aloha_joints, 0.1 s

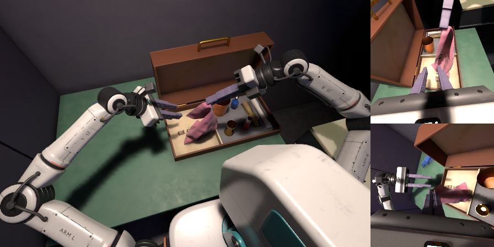R joints 111 49 -78 102 -54 64 -124, 456 -41 1082, 18 77 -62, 14 -64 -75, 2. L joints 116 51 -94 102 -55 60 -28, 489 77 1011, 22 -67 -71, -97 -24 -8, 32. Torso joints 207. Base. Camera 81 128 1584, 52 -11 -85, -22 -98 -1
[2.031, 0.894, -1.645, 1.785, -0.957, 1.044, -0.494, 0.25, 1.935, 0.851, -1.354, 1.779, -0.942, 1.118, -2.167, 0.02, 0.207, 0.000, 0.000, 0.000]

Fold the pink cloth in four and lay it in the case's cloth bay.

[2.000, 1.013, -1.591, 1.852, -0.860, 1.012, -0.538, 0.25, 1.981, 0.839, -1.307, 1.745, -0.973, 1.136, -2.301, 0.03, 0.208, 0.000, 0.000, 0.000]
